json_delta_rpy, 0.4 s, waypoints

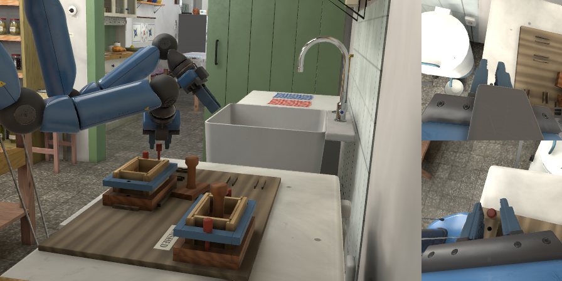R 391 260 78, -26 63 -74, 92 38 0, 30. L 513 380 168, 68 -1 -73, 0 -100 1, 17. Base. Camera 825 -974 397, -22 95 -23, 97 24 4

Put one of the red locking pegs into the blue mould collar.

{"right": {"position": {"x": 0.2, "y": 0.0, "z": -1.6}, "rotation": {"roll": 0.0, "pitch": -0.5, "yaw": 0.0}, "grip": 0.00}, "left": {"position": {"x": -0.1, "y": 0.1, "z": 0.0}}, "base": {"forward": -0.1, "left": 0.0, "turn_left": 0.0}}
